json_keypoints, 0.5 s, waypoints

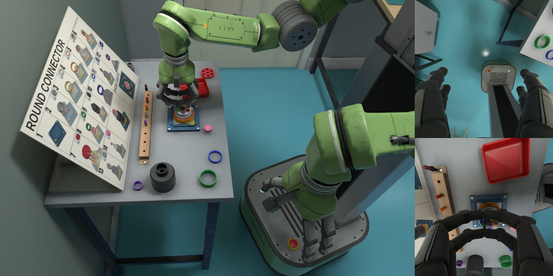R 473 -247 69, 0 0 -100, -93 36 0, 0, tips 18 -7 130, 18 6 130, -18 6 129, -18 -6 129. L 404 201 176, 0 0 -100, 0 -100 0, 126, tips 18 74 147, 18 -74 147, -18 -74 147, -18 74 147. Base. Camera 667 343 749, -26 -52 -81, -92 40 4
{"right": {"points": [472.2, -247.3, 189.5, 482.1, -250.3, 69.5, 463.4, -243.2, 69.5], "thumb": [18.4, -7.0, 130.0], "index": [18.4, 6.0, 129.9], "middle": [-18.4, 6.3, 128.7], "ring": [-18.4, -6.2, 128.7]}, "left": {"points": [403.7, 201.3, 296.0, 403.6, 128.2, 176.1, 403.6, 274.3, 176.0], "thumb": [18.4, 74.0, 146.6], "index": [18.4, -74.1, 146.5], "middle": [-18.4, -74.1, 146.5], "ring": [-18.4, 74.1, 146.5]}, "base": [0.0, 0.0, 0.000]}

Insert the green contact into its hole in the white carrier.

{"right": {"points": [469.6, -245.7, 176.2, 479.2, -249.6, 56.2, 460.4, -242.6, 56.2], "thumb": [18.4, -5.8, 129.3], "index": [18.4, 3.0, 128.7], "middle": [-18.4, 5.4, 128.8], "ring": [-18.4, -5.0, 128.7]}, "left": {"points": [403.6, 201.2, 296.2, 403.5, 128.2, 176.2, 403.4, 274.3, 176.2]}, "base": [0.1, 0.1, 0.000]}
